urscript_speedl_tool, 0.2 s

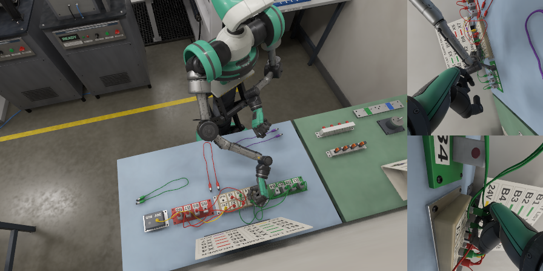R 199 1119 215, -71 48 -52, 54 -9 -83, 2, tips 16 34 106, 18 57 108, 6 45 62, -10 43 55, -22 42 50. L 304 997 541, 74 49 -45, 52 0 85, 15, tips 17 -26 106, 17 -68 108, 6 -43 74, -10 -40 66, -21 -39 59. Base. Camera 2021, -3 88 47, 100 3 0

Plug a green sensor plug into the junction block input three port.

speedl(in_tool([0.020, -0.002, 0.013, 0.00, 0.00, 0.00]), a=5) # right
rq_move(255) # right
set_thumb([0.002, 0.011, -0.011]) # right
set_index([0.006, -0.005, -0.010]) # right
set_middle([0.000, 0.000, 0.000]) # right
set_ring([0.000, 0.000, 0.000]) # right
set_little([-0.002, 0.000, 0.005]) # right
speedl(in_tool([0.000, 0.000, 0.000, 0.00, 0.00, 0.00]), a=5) # left
rq_move(216) # left
set_thumb([0.000, 0.000, 0.000]) # left
set_index([0.000, 0.000, 0.000]) # left
set_middle([0.000, 0.000, 0.000]) # left
set_ring([0.000, 0.000, 0.000]) # left
set_little([0.000, 0.000, 0.000]) # left
set_base([0.000, 0.000, 0.00])
